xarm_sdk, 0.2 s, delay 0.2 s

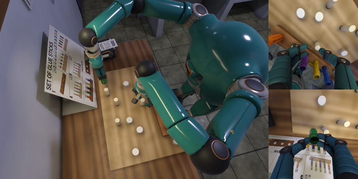R 625 -88 146, 0 1 -100, -17 98 1, 18, tips 0 -17 145, 12 18 146, -12 17 146. L 443 105 140, -2 -1 -100, 64 -77 -1, 31, tips 0 25 145, 12 -23 146, -12 -23 146. Base. Camera 545 392 780, -9 -48 -87, -98 22 -1
right.set_servo_cartesian([625.0, -87.5, 146.3, 179.2, 0.0, -169.9])
right.set_gripper_position(119)
right.move_thumb(0.0, -17.1, 144.8)
right.move_index(11.5, 18.5, 146.2)
right.move_middle(-11.5, 17.0, 146.2)
left.set_servo_cartesian([443.3, 104.9, 140.5, -179.6, 1.1, 40.1])
left.set_gripper_position(208)
left.move_thumb(0.0, 24.6, 145.1)
left.move_index(11.5, -23.2, 145.9)
left.move_middle(-11.5, -23.4, 146.3)
base.move(0.0, 0.0, 0.0)

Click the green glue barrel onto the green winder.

right.set_servo_cartesian([545.0, -18.4, 185.5, 179.3, -0.2, -169.9])
right.set_gripper_position(22)
right.move_thumb(0.0, 0.7, 137.3)
right.move_index(11.5, 4.2, 141.3)
right.move_middle(-11.5, 3.2, 141.2)
left.set_servo_cartesian([552.7, 140.7, 111.5, -180.2, 0.0, 40.1])
left.move_thumb(0.0, 24.0, 145.0)
left.move_index(11.5, -23.0, 145.8)
left.move_middle(-11.5, -23.1, 146.2)
